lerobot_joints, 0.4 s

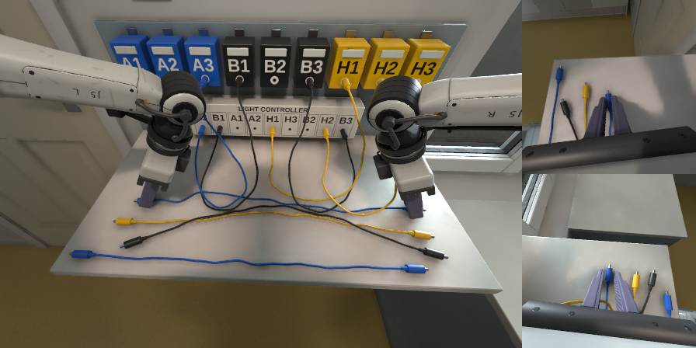R joints 108 36 -118 103 -90 98 -23, 444 -294 16, -3 -50 -87, -100 7 0, 23. L joints 111 30 -122 102 -84 96 -16, 432 268 16, -8 50 -87, 99 15 0, 13. Torso joints 317. Base. Camera 149 5 406, 69 4 -73, 6 -100 0
{"right_j1.pos": 108.5, "right_j2.pos": 35.5, "right_j3.pos": -117.8, "right_j4.pos": 103.0, "right_j5.pos": -90.5, "right_j6.pos": 98.4, "right_j7.pos": -23.0, "right_grip.pos": 18, "left_j1.pos": 111.4, "left_j2.pos": 30.1, "left_j3.pos": -121.5, "left_j4.pos": 102.2, "left_j5.pos": -83.7, "left_j6.pos": 95.9, "left_j7.pos": -16.1, "left_grip.pos": 10, "t1.pos": 316.8, "forward.pos": 0.0, "left.pos": 0.0, "turn_left.pos": 0.0}

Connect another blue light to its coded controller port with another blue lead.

{"right_j1.pos": 109.2, "right_j2.pos": 35.9, "right_j3.pos": -117.5, "right_j4.pos": 104.0, "right_j5.pos": -90.0, "right_j6.pos": 98.9, "right_j7.pos": -22.8, "right_grip.pos": 0, "left_j1.pos": 112.0, "left_j2.pos": 30.4, "left_j3.pos": -121.3, "left_j4.pos": 103.1, "left_j5.pos": -83.3, "left_j6.pos": 96.3, "left_j7.pos": -15.9, "left_grip.pos": 0, "t1.pos": 316.7, "forward.pos": -0.2, "left.pos": 0.0, "turn_left.pos": 0.0}
